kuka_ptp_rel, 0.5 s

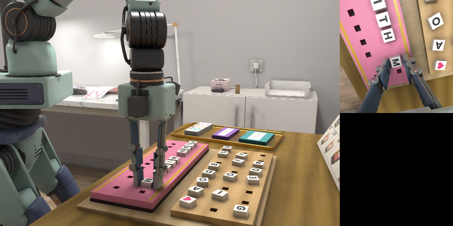R joints 20 49 -36 104 42 41 34, 365 -356 52, 0 0 -100, 92 -40 0, 30. Torso joints 391. Base. Camera 385 -993 307, 4 98 -20, 100 -4 0

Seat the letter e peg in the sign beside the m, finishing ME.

PTP_REL {A1 -1.63, A2 -2.02, A3 -1.69, A4 -0.56, A5 -2.02, A6 2.54, A7 1.70}
